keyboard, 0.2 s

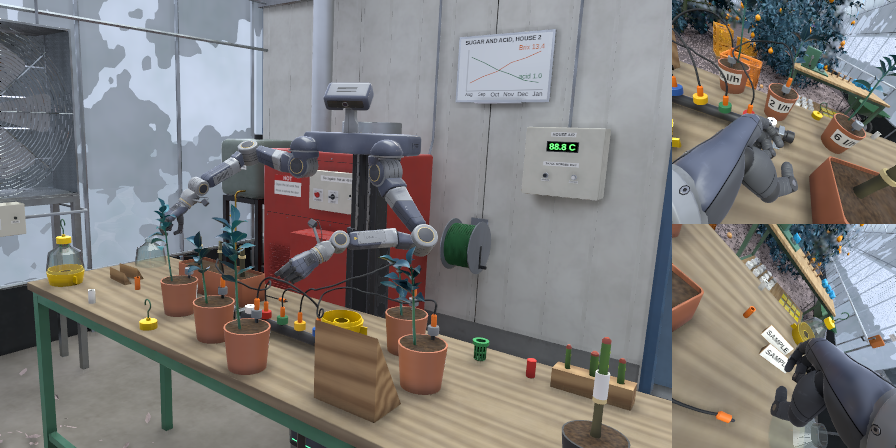R -669 464 2205, -17 98 10, -67 -5 -74, 13, tips 17 27 106, 17 67 108, 6 43 74, -10 41 66, -21 39 60. L -184 493 1769, -81 55 21, 25 0 97, 13, tips 17 -27 107, 17 -67 108, 6 -43 74, -10 -40 66, -21 -39 59. Base. Camera 624, 0 18 98, 100 -3 0

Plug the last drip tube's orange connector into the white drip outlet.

R> d1 f5 w5 i1 j1 x1 L> f5 w8 k1 e1 l3
